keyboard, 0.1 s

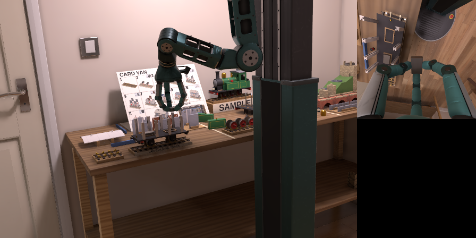R -46 259 1253, 1 100 -1, 19 -1 -98, 22, tips 0 -20 152, 19 11 152, -14 8 150. Base. Camera 436, -2 24 97, 100 7 0

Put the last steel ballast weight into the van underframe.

> a5 f9 w27 e4 x15
